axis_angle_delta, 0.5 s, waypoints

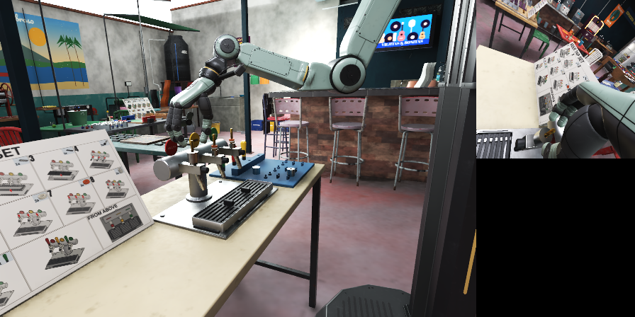R 615 279 1014, 0 0 -100, 69 72 0, 40, tips 19 27 148, 31 86 150, 8 86 150, -14 49 80. Base. Camera 261 948 1149, 31 -92 -25, -95 -31 -4

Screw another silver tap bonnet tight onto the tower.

position: -0.9 -7.5 6.4; rotation: -0.17 0.23 0.96 3.6; gripper: 4.0; thumb: 0.0 0.0 0.0; index: 0.0 0.0 0.0; middle: 0.0 0.0 0.0; ring: 0.0 0.0 0.0
base: 0.0 0.0 0.0
